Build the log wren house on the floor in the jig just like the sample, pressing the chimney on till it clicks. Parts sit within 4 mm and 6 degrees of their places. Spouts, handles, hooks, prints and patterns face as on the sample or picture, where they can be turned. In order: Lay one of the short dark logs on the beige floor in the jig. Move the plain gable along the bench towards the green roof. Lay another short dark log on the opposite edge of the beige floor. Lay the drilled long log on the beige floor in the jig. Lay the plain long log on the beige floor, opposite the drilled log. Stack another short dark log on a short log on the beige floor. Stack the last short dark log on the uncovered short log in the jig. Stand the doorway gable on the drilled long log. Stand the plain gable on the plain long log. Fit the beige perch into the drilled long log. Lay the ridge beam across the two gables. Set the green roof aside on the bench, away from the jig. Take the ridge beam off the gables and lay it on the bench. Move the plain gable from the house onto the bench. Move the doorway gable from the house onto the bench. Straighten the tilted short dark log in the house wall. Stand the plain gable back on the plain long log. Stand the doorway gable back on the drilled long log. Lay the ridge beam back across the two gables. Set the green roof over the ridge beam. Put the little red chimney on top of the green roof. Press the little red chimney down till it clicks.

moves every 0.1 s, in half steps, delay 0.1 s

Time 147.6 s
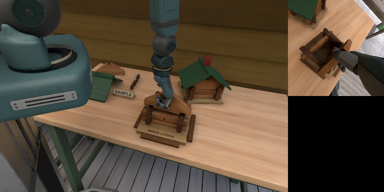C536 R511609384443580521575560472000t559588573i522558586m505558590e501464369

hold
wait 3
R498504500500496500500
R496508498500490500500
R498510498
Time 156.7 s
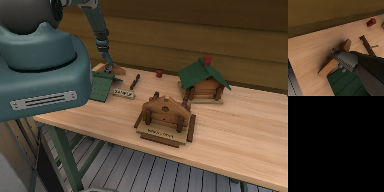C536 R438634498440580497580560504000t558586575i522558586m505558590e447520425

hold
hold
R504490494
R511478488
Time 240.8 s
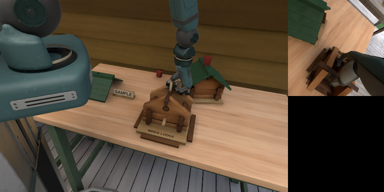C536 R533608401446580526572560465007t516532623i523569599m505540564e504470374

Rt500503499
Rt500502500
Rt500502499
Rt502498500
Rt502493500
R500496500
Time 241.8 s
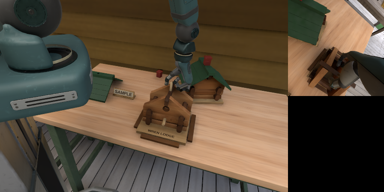C536 R532602402446580526572560465013t512527623i523569599m505540564e502467373

R498408500500498500500
R500434500t499500500
R500466500500500500500
hold
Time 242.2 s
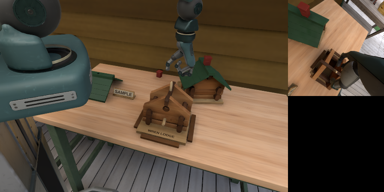C536 R531586402446580526572560466012t510528622i523569599m505540564e493456368

hold
hold
R500490500t530514499i499483478m500510511
R494480504t551532488i499482476
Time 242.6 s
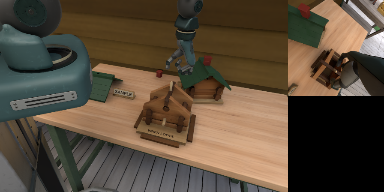C536 R531584402446580526572560466008t517530623i523563593m505542567e491455367

R475472513500498500500t551549471i499491489m500502503
R453470526t524556458i500500499m500500501
R428480539500496500500t507537469i500498494m500502502
R410498548500496500500t498519483
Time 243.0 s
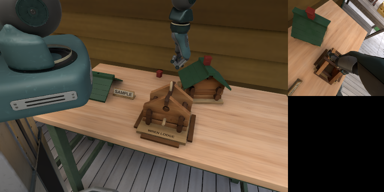C536 R525579406446580526573560466000t569584589i522553580m505547573e486452367

R400514554500496500500t497507494
R400524554500496502500t498504497i501499499
R400530554500496502500t498501500
R400532554500494500500
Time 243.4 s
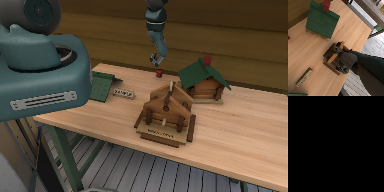C536 R504583417445580524574560469000t566596579i522550573m505550576e478450372

R400532554
R399532556500496500500
R399532556500496500500
R400532554500496500500
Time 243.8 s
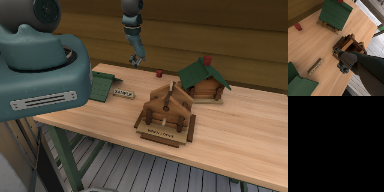C536 R481590430444580522575560472000t565595580i523550573m505550576e469453385

R400532554500496500500
R399532556500494500500
R399532556
R399532556500496500500
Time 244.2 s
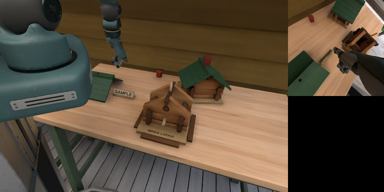C536 R460597441443580519576560474000t565595580i523550573m505550576e458459396

R402532554502496500500
R402532554502496500500
R404534552500496500500
R412538548500496500500
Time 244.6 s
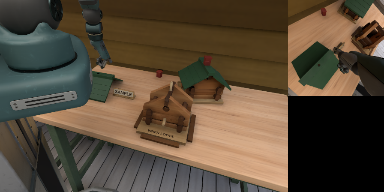C536 R439604452443580518576560476000t565595580i523550573m505550576e446466404

R434550537
R457558524502498500500
R479552511
R494540504
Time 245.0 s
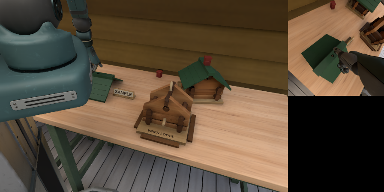C536 R429613457442580517577560478000t565595580i523550573m505550576e440474410

R500522500
hold
R502500498
hold
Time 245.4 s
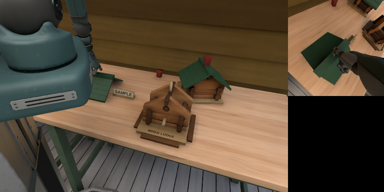C536 R428617458442580517577560478000t565595580i523550573m505550576e439479413

hold
hold
Rt504491503m500491499
hold
Rt505491502m501491498
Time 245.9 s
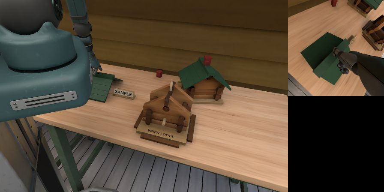C536 R429617457442580517577560478000t566591581i523550573m505545576e439479413

Rt507491500m501493500
Rt510489500m500495502
Rt511488500m500496504
Rt511488500m500497505
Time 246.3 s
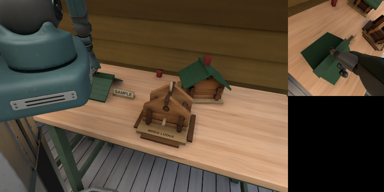C536 R429617457442580517577560478000t577577582i523550573m506536577e439479413

Rm500498505
hold
Rt501499500
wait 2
R500510500
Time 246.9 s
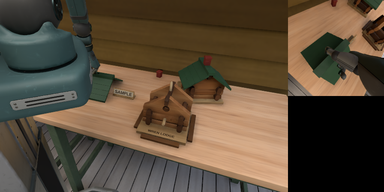C536 R429617457442580517577560478000t584570582i523550573m506534582e439479413

R502520502500502500500t499500500
R504532504
R504538504t499501500
R502532504t499501500
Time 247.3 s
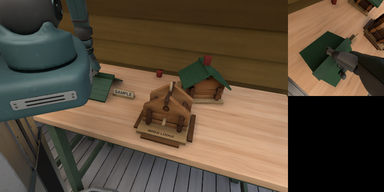C536 R429622458442580517576560477000t583570582i523550573m506534582e439482415

R502520502t498501499
Rt499500500
R500502500t499500500
Rt499500500
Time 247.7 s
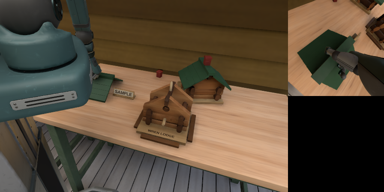C536 R429626458442580518576560477000t582571582i523550573m506534582e440486417

Rt500500499
Rt489509501
Rt487509502
Rt487508501
Rt487506498
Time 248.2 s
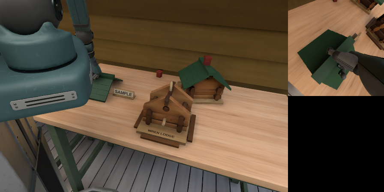C536 R429626459442580518576560477000t571578583i523550573m506534582e439486417

Rt487506496
Rt488508493
Rt487509492
Rt486509493
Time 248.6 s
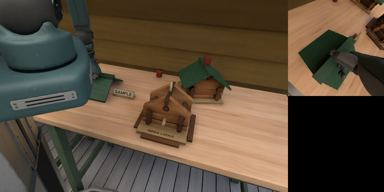C536 R429626459442580518576560477000t567581581i523550573m506534582e439486417

Rt485509493
Rt485509494
hold
hold
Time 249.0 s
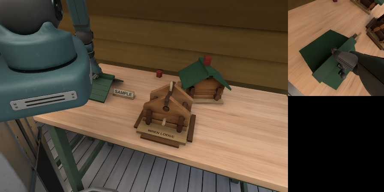C536 R429626459442580517577560477000t566586575i523551573m506534582e439486417

R506490498500504500500
R512478493500508500500
R529460483500516500500
R547446474500526500500
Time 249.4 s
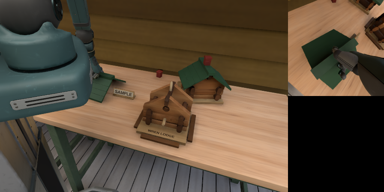C536 R430624458443580519576560476000t565588574i523550573m506534582e440484416

R564436467500534500500
R570434461498538500500
R574434459498540500500
R578434459500540500500
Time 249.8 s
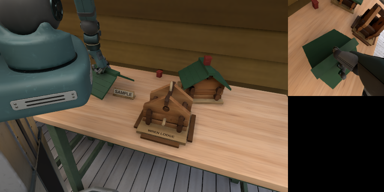C536 R442612452448580531569560459000t565588573i523550573m506534582e447472409

R580434461500540500500
R580432459500540500500
R580434459498540500500
R582434460498540500500
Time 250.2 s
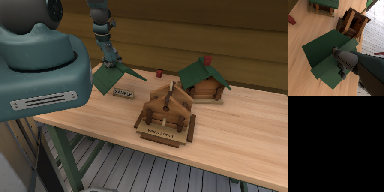C536 R461597443461580546552560440000t565588573i523550573m506534582e457457394

R584434460500540500500
R586434460500540500500
R586434460500538500500
R586438460498540500500
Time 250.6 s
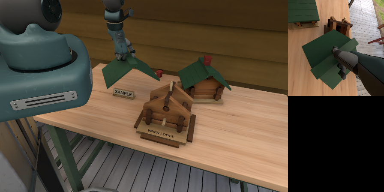C536 R477585436474580554535560428000t565588573i523550573m506534582e462450383

R586456460498540500500
R588478458500538500500
R590506458500538500500
R590532458500540500500
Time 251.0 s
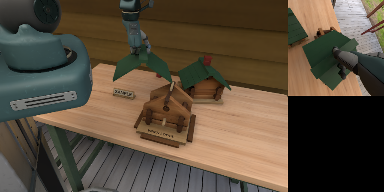C536 R495576428490580559514560421000t565589573i523550573m506534582e466446373

R590548456500540500500
R588554456500538500500
R584554456500536500500t491502499
R574552459500532500500t497500500
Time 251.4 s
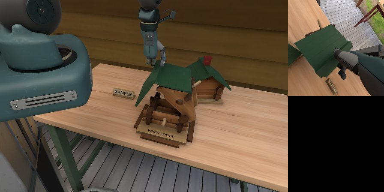C536 R514584419506580560491560420000t554592572i523550573m506534582e478451375

R555538470500524500500
R527520485
hold
R498500500
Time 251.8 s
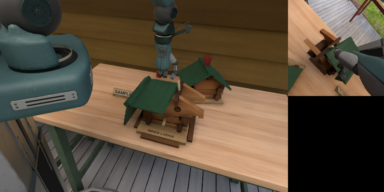C536 R526592412516580558478560423000t552592572i523550573m506534582e487456376

R500500500
hold
hold
R498488500
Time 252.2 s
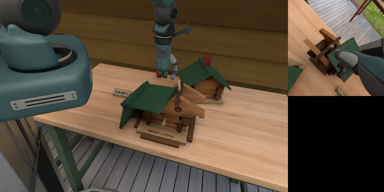C536 R526592412516580558478560423000t551592572i523550573m506534582e487457376

R498478500
R500474500
R500474500
R500484500
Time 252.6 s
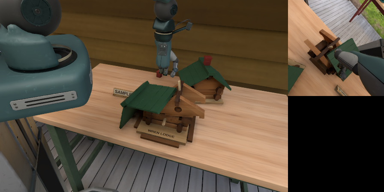C536 R526589412516580558478560423000t551592572i523550573m506534582e485454374

hold
hold
hold
Rt503499502i500498504m500500501
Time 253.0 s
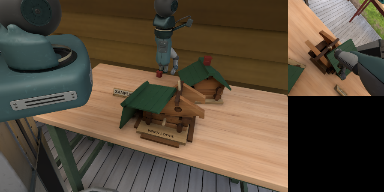C536 R526587412516580558478560423000t551592572i523550573m506534582e484453373

Rt515486515i498498524m500505511
Rt517456537i497514545m499522532
Rt491425548i496545545m499548539
Rt456416535i499555523m499564528
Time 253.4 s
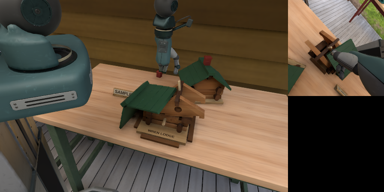C536 R526587412516580558478560423000t570565599i519556612m505546607e484453373

Rt448443515i502536504
Rt469467499i502515498m500526500
Rt485486497i502506499
Rm500504500
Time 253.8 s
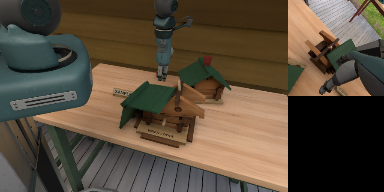C536 R526587412516580558478560423093t521495625i520603625m504603626e484453373

hold
Rt499506501i500497501m500496500
R500498498500496500500t500511501i500488501m500488500
R498496498500490500500t500515501m500488500
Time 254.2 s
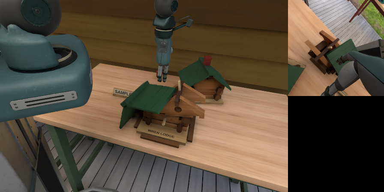C536 R526587412516580558478560423096t515492624i521602625m504603625e484453373

R496494498500480500500t500512500i500491499m500488500
R494492498500470500500t500511500i500492499m500488500
R494490496500462500500t500505500i500490500m500488500
R494490496500460500500t500505500i500495500m500495500
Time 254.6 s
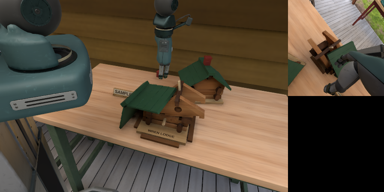C536 R525585412506580560491560420064t515508624i521587625m504587625e483452372

R494488496500460500500t500504500i500495500m500496500
R492488498500460500500
R492490498500458500500
R492490498500458500500t500511499i500492499m500495499
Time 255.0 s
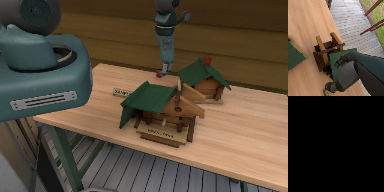C536 R523583411491580559512560421055t515512624i521581625m504582625e483451370

R494490496500460500500t500502500i500498500m500499500
R494490498500460500500t500499500i500502500
R492490498500460500500
R492490500500460500500i500502500
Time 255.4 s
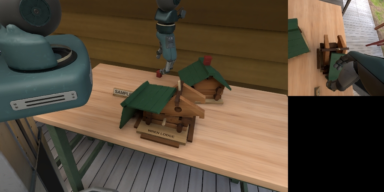C536 R521581410474580554534560428048t515516624i521578625m504579625e482450369

R492492500500460500500
R492494500500458500500
R492498498500458500500
R492502498500460500500
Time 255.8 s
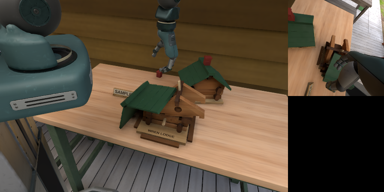C536 R518580410457580542556560443051t515514624i521580625m504580625e481449368

R492504500500460500500
R490504500500460500500
R490504500500460500500
R490506500500460500500
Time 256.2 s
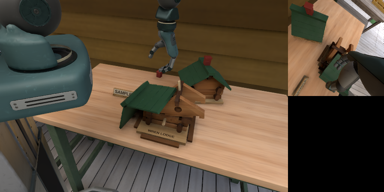C536 R516580409448580530569560459051t515514624i521580625m504580625e481450369

R492506502500458500500
R490504502500458500500
R490504500500460500500
R490504500500460500500
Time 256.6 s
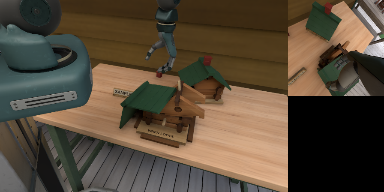C536 R514581409441580511578560484051t515514624i521580625m504580625e482451370

R490504500500460500500
R490504502500460500500
R488504501500460500500
R488504499500460500500
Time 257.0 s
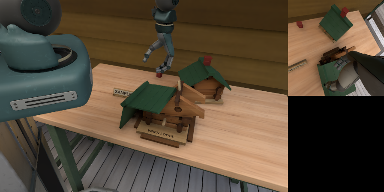C536 R511582408440580494579561508051t515514624i521580625m504580625e482451372

R488506499500460500500
R488506499500460500500
R488504499500460500500
R488504499500458500500
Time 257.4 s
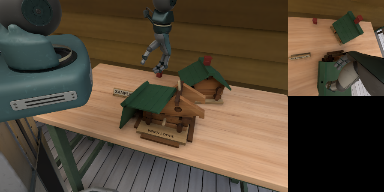C536 R509583407444580477574561530051t515514624i521580625m504580625e482452373

R486504499500458500500
R486504499500460500500
R488504499500460500500
R488506499500460500500
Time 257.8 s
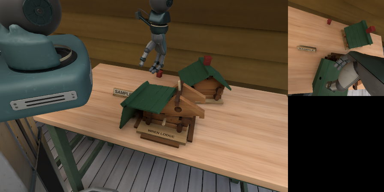C536 R507584407453580461561561551051t515514624i521580625m504580625e481452374

R486506499500460500500
R486504499500460500500
R486504499500460500500
R484504497500460500500
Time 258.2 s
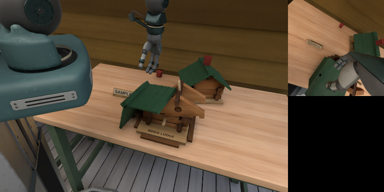C536 R505585406465580451547560565051t515514624i521580625m504580625e480452376

R484504497500460500500
R486504497500460500500
R486504497500460500500
R486506497500460500500
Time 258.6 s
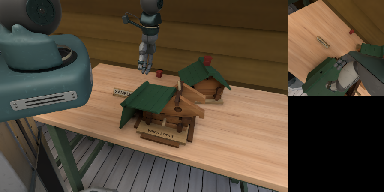C536 R502586406480580443526560575051t515514624i521580625m504580625e478452377

R484504497500458500500
R484504497500458500500
R486506495500460500500
R486508495500460500500
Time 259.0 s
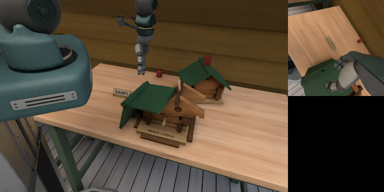C536 R499587405500580440499560580051t515514624i521580625m504580625e476452378

R484512495500460500500
R484514495500460500500
R484514495500460500500
R486514495500460500500
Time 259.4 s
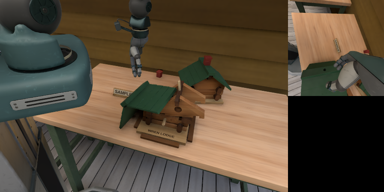C536 R497590404515580442479560577051t515514624i521580625m504580625e475452380

R486516493500460500500
R486516495500458500500
R484518493500458500500
R484518493500460500500
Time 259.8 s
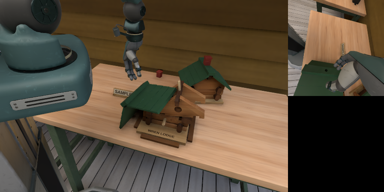C536 R495593404534580450455560566051t515514624i521580625m504580625e474453383

R486518493500460500500
R488518493500460500500
R488520493500462500500
R488522493500464500500
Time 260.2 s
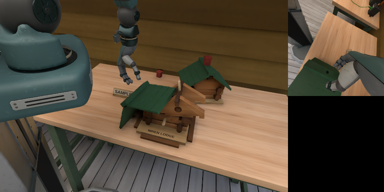C536 R493597403545580460440560553051t515514624i521580625m504580625e473454385

R490520496500474500500
R494514498500484500500
R498508498500492500500
R500504498500496500500
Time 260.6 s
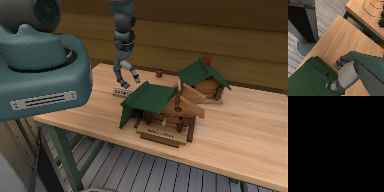C536 R491601402552580470430560539051t515514624i521580625m504580625e473457388

R500500500
hold
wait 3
R502506498
R504512494
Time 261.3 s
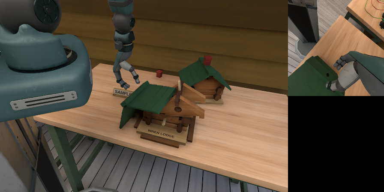C536 R491601402553580471430560539051t515514624i521580625m504580625e473457388

R506518492
R508524490
R513524489
R512522491
